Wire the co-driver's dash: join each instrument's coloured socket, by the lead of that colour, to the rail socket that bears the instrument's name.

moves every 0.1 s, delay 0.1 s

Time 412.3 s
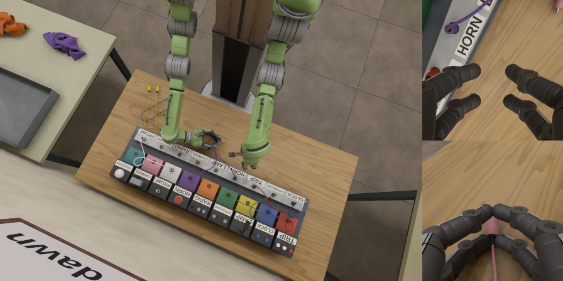C576 R507804324588547500501499400000t518494647i518507647m482510647r482489648e465736389 L540770295500600500492500600024t518520647i518480646m482480646r482520647e558720369

Rt500507497i500490496m500488495r500512495
Rt500517491i500476487m500474486r500526486
R500500501t500526484i500465475m500463475r500538475
R500496501i500465474m500463474r500538474
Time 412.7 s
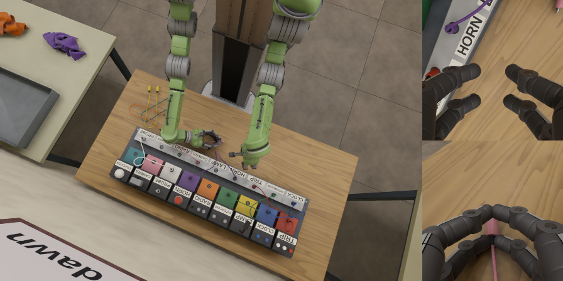C576 R507804324588547500501499400000t518495646i518506646m482508646r482490646e465736389 L540770295500600500492500600024t518520647i518480646m482480646r482520647e558720369

R500488501t500525484i500465475
R501481501500500504500
R502478502500500509500
R504477502500500514500
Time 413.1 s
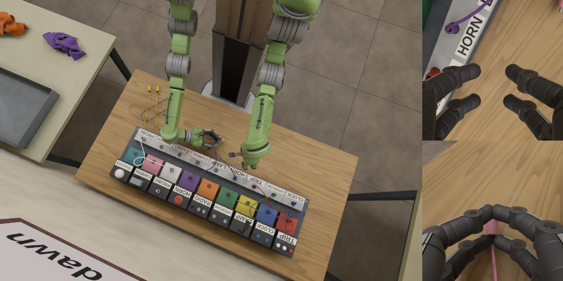C576 R507800324587549500501499400000t518496646i518505645m482508646r482490646e466735392 L540770295500600500492500600024t518520647i518480646m482480646r482520647e558720369

R504477502500500517500
R504477501500500517500
R503477500500500516500
R502482500500500512500
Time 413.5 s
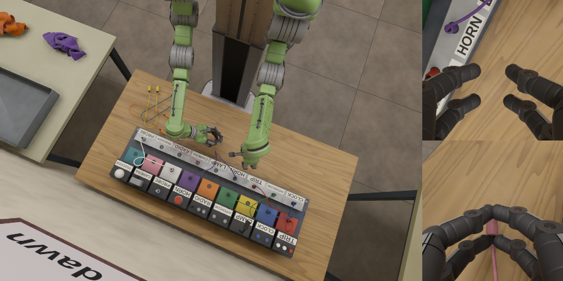C576 R509792324574567500501499400000t518496646i518505645m482508646r482490646e469732399 L540769295500600500492500600024t518520647i518480646m482480646r482520647e558720369

R501490500
hold
hold
hold
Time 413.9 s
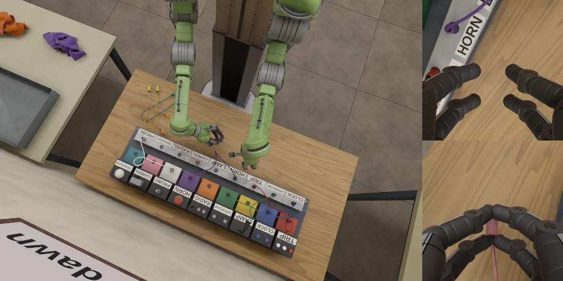C576 R509787324567575500500500400000t518496646i518505645m482508646r482490646e471730401 L540770295500600500492500600024t518520647i518480646m482480646r482520647e558720369

R492489499499496505500
R485477496499491510500
R479467492499488513500
R476465492499486514500
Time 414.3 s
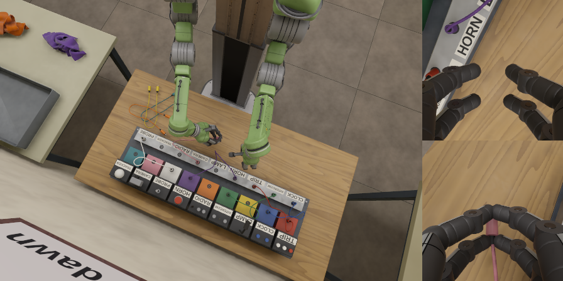C576 R506783323562579503506499400000t518496646i518505645m482508646r482490646e471727398 L540770295500600500492500600024t518520647i518480646m482480646r482520647e558720369

R474464491498486514500
R473465492497486515500
R471468491496486515500
R468471490495485515500
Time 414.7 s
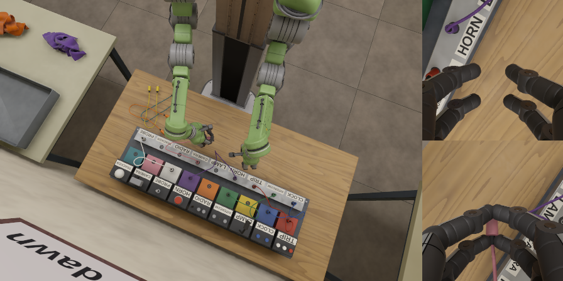C576 R495770320544589511525499403000t518496646i518505645m482508646r482490646e471718390 L540770295500600500492500600024t518520647i518480646m482480646r482520647e558720369

R464477489495485514500
R461483489494486514500
R459491489494486513500
R457496488493486513500
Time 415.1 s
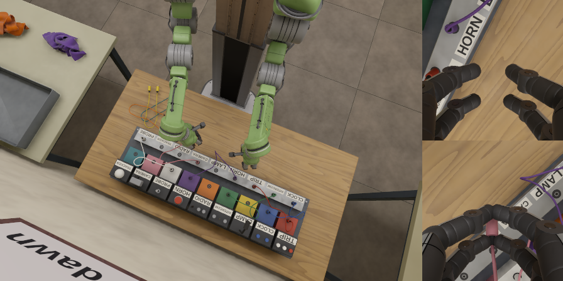C576 R480760315523597510545499411000t518496646i518505645m482508646r482490646e470711385 L540770295500600500492500600024t518520647i518480646m482480646r482520647e558720369

R457500488492486513500
R457502488491486513500
R456503488490486512500
R456504488489486511500
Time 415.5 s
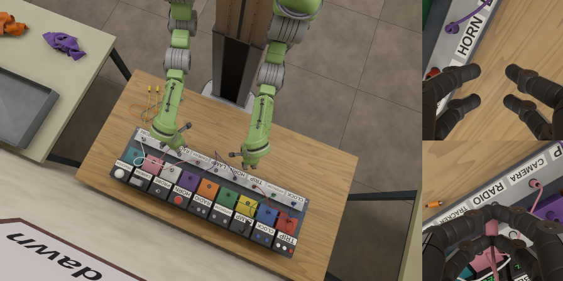C576 R462760309504600503562500421000t518496646i518505645m482508646r482490646e467715382 L540770295500600500492500600024t518520647i518480646m482480646r482520647e558720369

R455505488489487511500
R455507488488486511500
R458513488488486510500
R462521490487486509500
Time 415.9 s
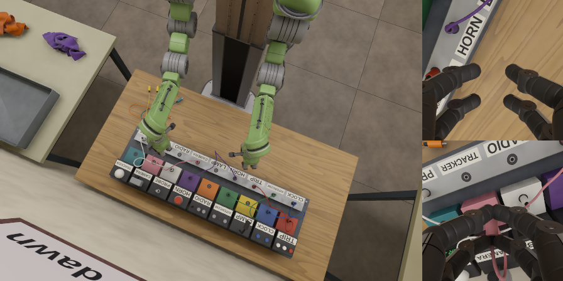C576 R443762303490599488576499435000t518496646i518505645m482508646r482490646e463724383 L540770295500600500492500600024t518520647i518480646m482480646r482520647e558720369

R471531493487486509500
R481537497486486508500
R490536500487488507500
R495531502489490506500
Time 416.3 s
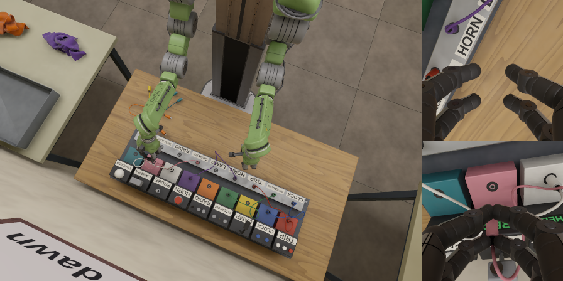C576 R430774299483593469588499452000t518496646i518505645m482508646r482490646e461735391 L540770295500600500492500600024t518520647i518480646m482480646r482520647e558720369

R498524502493493504500
R499516501
R500508500
hold
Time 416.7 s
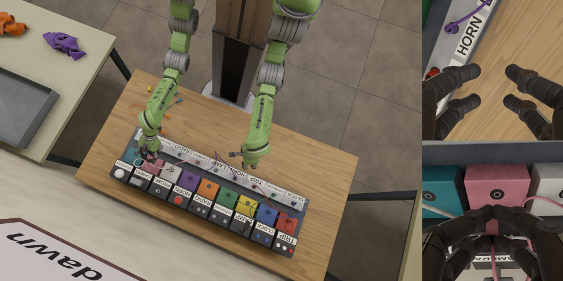C576 R428784299482589458592500461000t518496646i518505645m482508646r482490646e463741398 L540769295500600500492500600024t518520647i518480646m482480646r482520647e558720369

hold
hold
hold
hold
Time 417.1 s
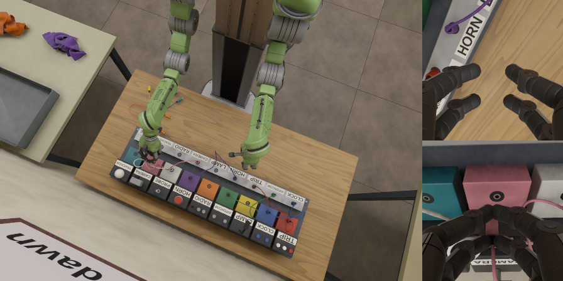C576 R428784299482589458592500461000t518496646i518505645m482508646r482490646e463741398 L540770295500600500492500600024t518520647i518480646m482480646r482520647e558720369

R500500501
R499504500
R499511498
R499513498
R500509500
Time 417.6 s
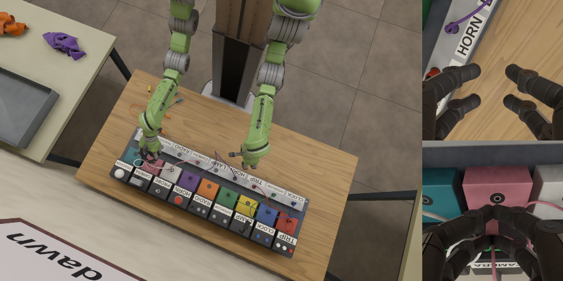C576 R428787298482589458592500461000t518496646i518505645m482508646r482490646e463741398 L540770295500600500492500600024t518520647i518480646m482480646r482520647e558720369

R505504505
R513500510
R514499511
hold
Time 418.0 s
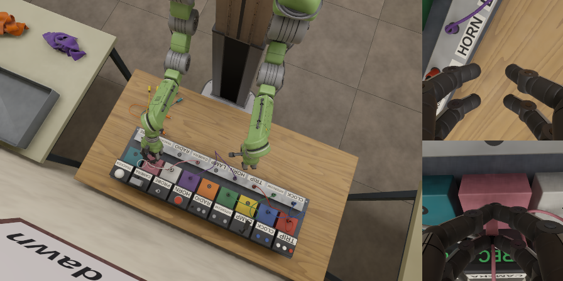C576 R430789300482589458592500461000t518496646i518505645m482508646r482490646e464742400 L540770295500600500492500600024t518520647i518480646m482480646r482520647e558720369

R501499501
R496499498
R496500498
R498500499
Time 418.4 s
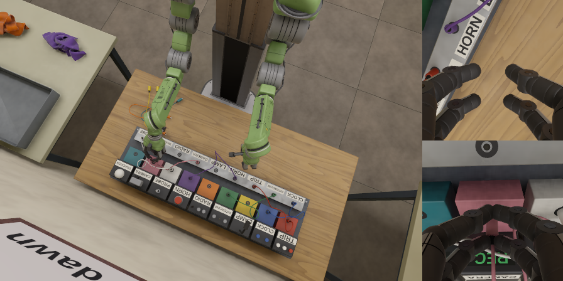C576 R432789301482589458592500461000t518496646i518505645m482508646r482490646e464742401 L540770295500600500492500600024t518520647i518480646m482480646r482520647e558720369

R500502500
R500505501
R500506501
R500505502
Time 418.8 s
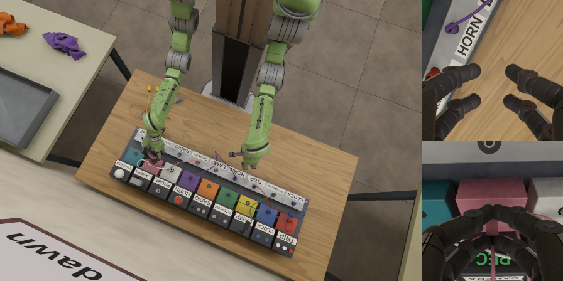C576 R431790300482589457592500461000t518496646i518505645m482508646r482490646e464742400 L540770295500600500492500600024t518520647i518480646m482480646r482520647e558720369

hold
hold
R501506502
R501509503
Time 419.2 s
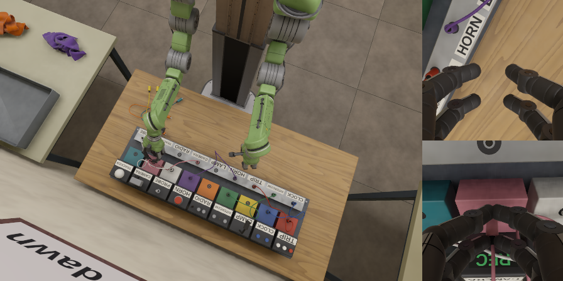C576 R431790300482588457592500461000t518496646i518505645m482508646r482490646e464743400 L540770295500600500492500600024t518520647i518480646m482480646r482520647e558720369

R501512503
R500514503
R500516503501500499500
R501518503
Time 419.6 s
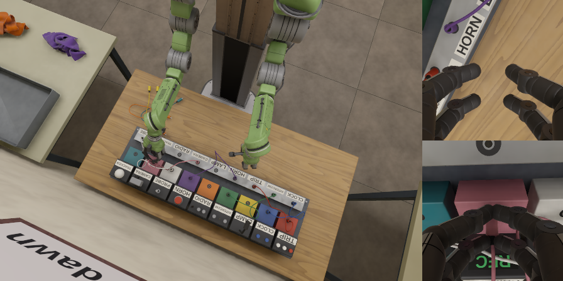C576 R431791300481588456592500460000t518496646i518505645m482508646r482490646e464743401 L540769295500600499492500600024t518520647i518480646m482480646r482520647e558720369

hold
R500513502
R500508502
R500504502
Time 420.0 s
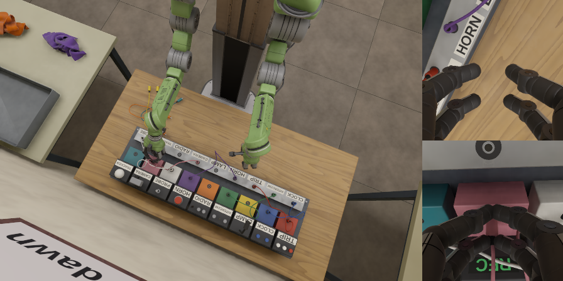C576 R431792300481587455592499460000t518496646i518505645m482508646r482490646e464743401 L540769296500600499492501600024t518520647i518480646m482480646r482520647e558720369

R500501502
R500499502
hold
hold
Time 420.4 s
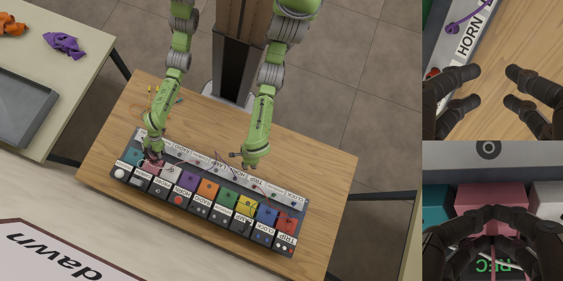C576 R431792300482588457592499460000t518496646i518505645m482508646r482490646e464743401 L540770295500600500492500600024t518520647i518480646m482480646r482520647e558720369

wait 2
Rt500524484i500466476m500463475r500537475
Rt500517490i500474484m500471483r500529483
Rt500502497i500492495m500489494r500512494
Rt500492501i500506501m500503500r500498500
Rt500492501i500508501m500506500r500496500
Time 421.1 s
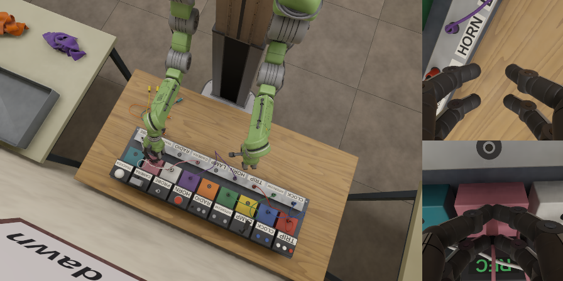C576 R431792300482588457592499461000t518495646i518505645m482508646r482490646e464743401 L540770295500600500492500600024t518520647i518480646m482480646r482520647e558720369

Rr500495501
Rm500504501
Rm500501500r500499500
R501497501t500497500i500503500m500502500r500498500
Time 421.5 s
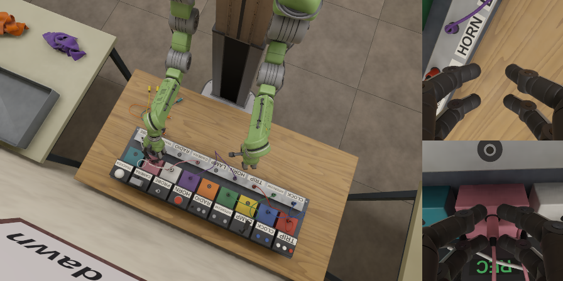C576 R431792301482589457592499460009t518487647i518513646m482514646r482486647e464743401 L540770295500600500492500600024t518520647i518480646m482480646r482520647e558720369

R503490507t500493500i500507500m500506500r500494500
R506481514501500500500
R507475517506500498500
R507472516511500495500
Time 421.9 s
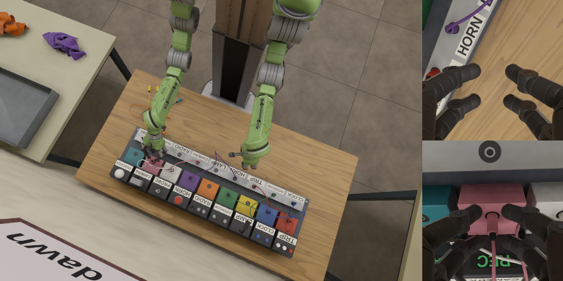C576 R432789303482589458592500460021t518481647i518518646m482518647r482482647e465743403 L540770295500600500492500600024t518520647i518480646m482480646r482520647e558720369

R506471514515500493500
R505471513517500493500
R504470513517500493500
R504471512514500494500
